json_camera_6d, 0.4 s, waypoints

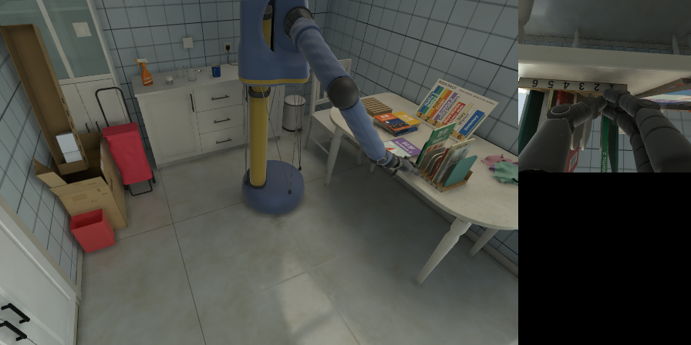R 863 -24 1538, 80 14 59, -41 -59 69, 0, tips 0 -8 176, 15 5 178, -15 5 178. Base. Camera 1754, 1 -77 -64
{"arm": {"position": [0.863, -0.024, 1.538], "rotation": [-0.446, 0.795, 0.412, -0.411, -0.591, 0.694], "gripper": 0.000, "thumb": [0.000, -0.008, 0.176], "index": [0.015, 0.005, 0.178], "middle": [-0.015, 0.005, 0.178]}, "base": [0.000, 0.000, 0.000]}

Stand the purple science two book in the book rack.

{"arm": {"position": [0.813, -0.040, 1.524], "rotation": [-0.438, 0.798, 0.414, -0.413, -0.588, 0.696], "gripper": 0.023, "thumb": [0.000, -0.027, 0.177], "index": [0.015, 0.022, 0.178], "middle": [-0.015, 0.022, 0.178]}, "base": [0.000, 0.000, 0.000]}
